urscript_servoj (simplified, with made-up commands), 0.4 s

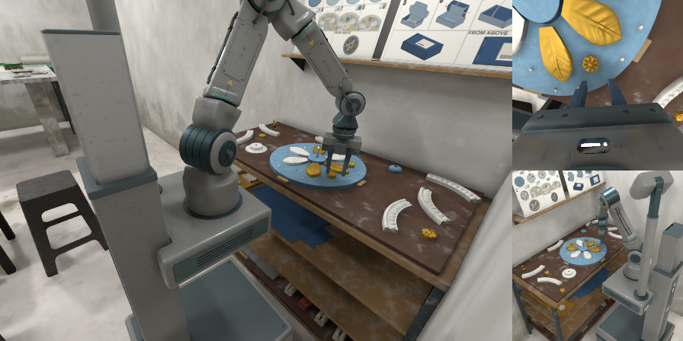R joints -19 27 -44 122 27 41 -75, 449 -128 75, -1 -1 -100, 53 -85 1, 39. Torso joints 402. Base. Camera -199 -502 458, 55 68 -49, 78 -62 2
servoj([-0.3381, 0.4689, -0.7751, 2.1336, 0.4779, 0.7219, -1.3091])
rq_move(165)
set_torso([0.402])
set_base([0.000, 0.000, 0.0000])

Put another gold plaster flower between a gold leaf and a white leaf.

servoj([-0.1774, 0.4721, -0.8160, 2.0997, 0.4073, 0.7690, -1.4864])
rq_move(134)
set_torso([0.403])
set_base([0.000, 0.000, 0.0001])
